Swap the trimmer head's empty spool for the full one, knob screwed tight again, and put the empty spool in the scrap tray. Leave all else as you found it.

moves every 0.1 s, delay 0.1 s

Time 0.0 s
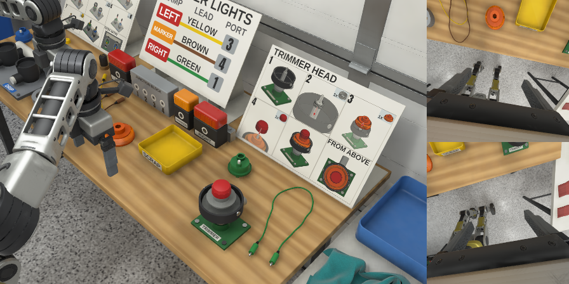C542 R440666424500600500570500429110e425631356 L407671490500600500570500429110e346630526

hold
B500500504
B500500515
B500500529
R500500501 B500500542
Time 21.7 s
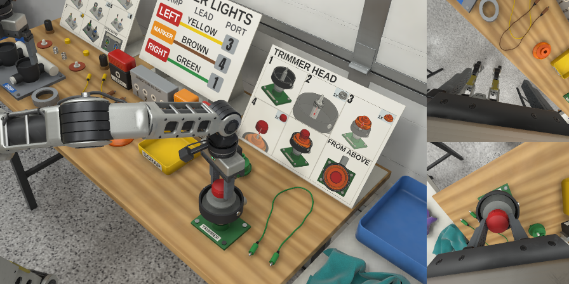C542 R505708441500600500436500577045e446629407 L365671524500600500597500475110e294630524

R500500500500446500500
R500500500500446500500
R500500500500446500500
R500500500500445500500
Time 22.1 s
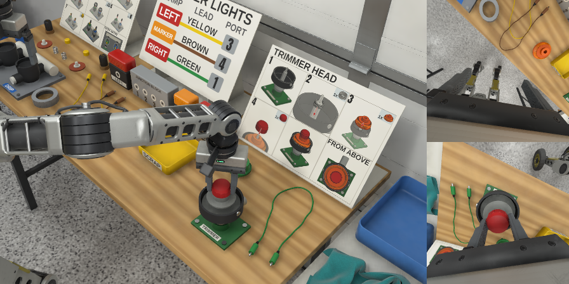C542 R505708441500600500400500505045e446632405 L365671524500600500597500475110e294630524

R500500500500445500500
R500500500500446500500
R500500500500446500500
R500500500500446500500
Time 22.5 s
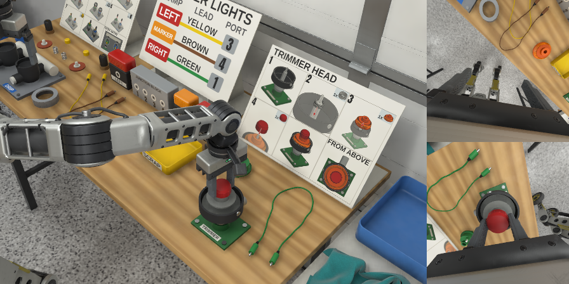C542 R505708441500600500429500430045e447635403 L365671524500600500597500475110e294630524

R500500500500446500500
R500500500500449500500
R500500500500468500500
R500500500500489500500
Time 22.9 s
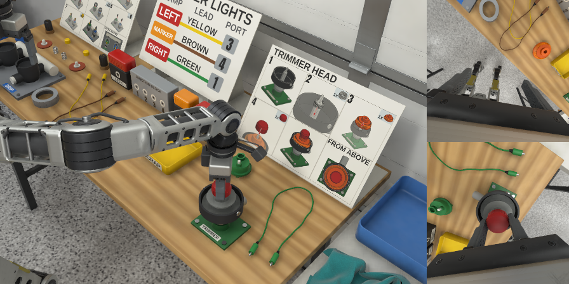C542 R505708441500600500497500400045e447637401 L365671524500600500597500475110e294630524

hold
hold
R500500500500501500514
R500500500500506500511
R500500500500524500500e500502499
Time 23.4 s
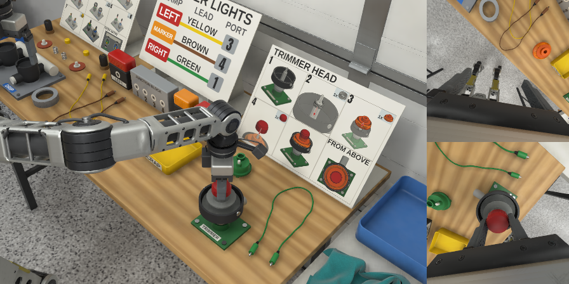C542 R505708441500600500500500400050e447637401 L365671524500600500597500475110e294630524

R500500500500542500500
R500500500500551500500
R500500500500554500500
R500500500500554500500
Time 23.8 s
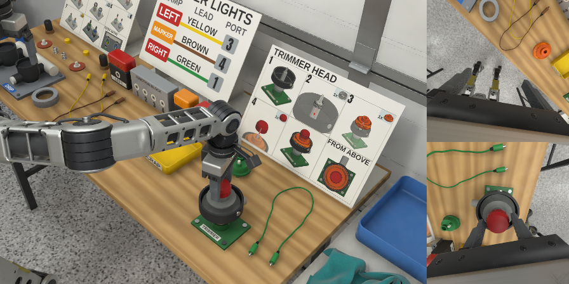C542 R505708441500600500448500414056e447637402 L365671524500600500597500475110e294630524

R500500500500554500500
R500499500500554500500
R500499500500554500500
R500500500500555500500
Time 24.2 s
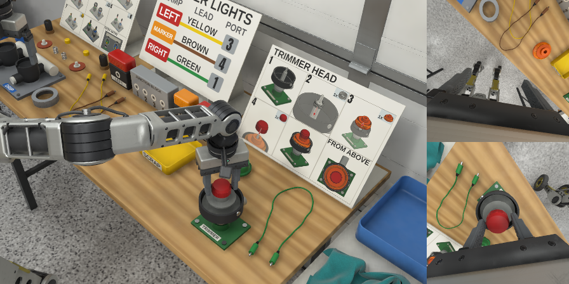C542 R505708441499600500401499490056e446633404 L365671524500600500597500475110e294630524

R500500500500555500500
R500500500500554500500
R500500500500554499500
R500500500500554500500
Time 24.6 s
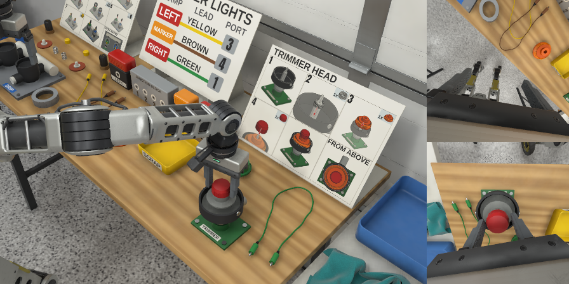C542 R505708441500600500419499559056e446631406 L365671524500600500597500475110e294630524

R500500500500554500500
R500500500500554500500
R500500500500554500500
R500500500500554500500
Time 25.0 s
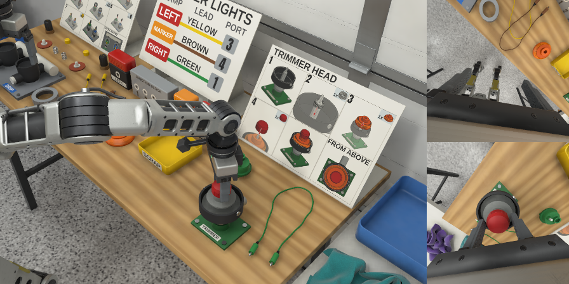C542 R505708441500600500499500600056e445626410 L365671524500600500597500475110e294630524

R500500500500554500500
R500500500500554501500
R500500500500554500500
R500500500500554500500
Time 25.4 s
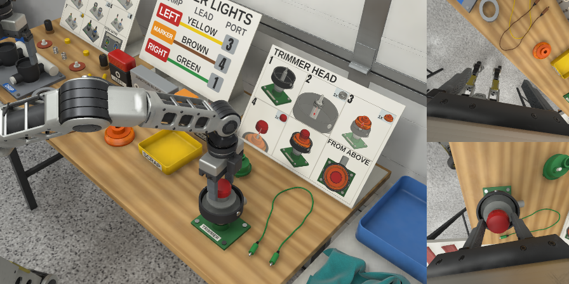C542 R505708441500600500565500576056e445623414 L365671524500600500597500475110e294630524

R500500500500554500500
R500500500500554500500
R500500500500554500500
R500500500500554500500e499496513
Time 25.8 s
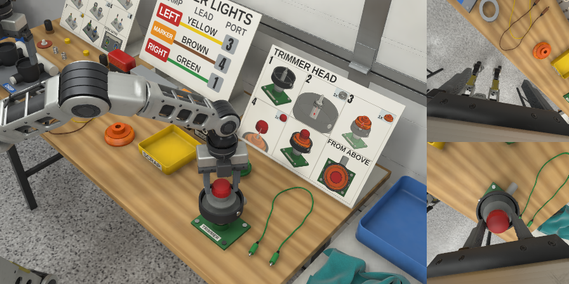C542 R505708441500600500600500503056e444619420 L365671524500600500597500475110e294630524

R500500500500551500500
R500500499500531501500
R500500500500510501500
R500500500
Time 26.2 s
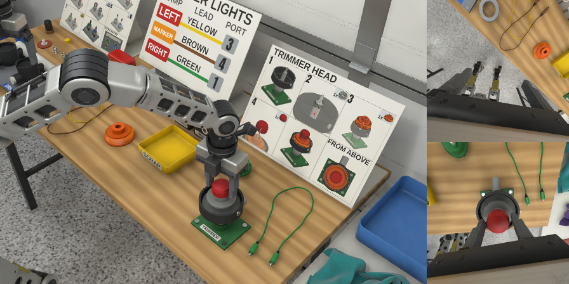C542 R505708441500600500579500439056e444618426 L365671524500600500597500475110e294630524

R500500500500500500500
hold
R500500500500500500460
R500500500500499500460
R500500500500494500460
